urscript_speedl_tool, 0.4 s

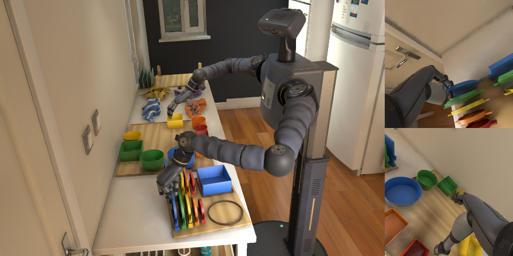R -87 701 1549, 0 100 0, -96 0 -28, 96, tips 15 -22 117, 21 116 118, 4 116 119, -12 117 116, -28 112 97. L -116 748 954, 15 99 -1, 95 -15 27, 1, tips 15 -36 125, 25 -51 126, 6 -53 125, -10 -43 56, -22 -42 51. Base. Camera 894, -2 45 89, 100 5 0

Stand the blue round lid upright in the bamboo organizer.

speedl(in_tool([0.000, 0.000, 0.000, 0.00, 0.00, 0.00]), a=5) # right
rq_move(0) # right
set_thumb([0.000, 0.000, 0.000]) # right
set_index([0.000, 0.000, 0.000]) # right
set_middle([0.000, 0.000, 0.000]) # right
set_ring([0.000, 0.000, 0.000]) # right
set_little([0.000, 0.000, 0.000]) # right
speedl(in_tool([-0.001, -0.003, -0.001, 0.00, 0.00, 0.00]), a=5) # left
rq_move(215) # left
set_thumb([-0.001, 0.014, 0.000]) # left
set_index([-0.003, -0.023, 0.000]) # left
set_middle([0.000, -0.018, 0.003]) # left
set_ring([0.000, 0.003, 0.008]) # left
set_little([-0.002, 0.000, 0.006]) # left
set_base([0.000, 0.000, 0.000])
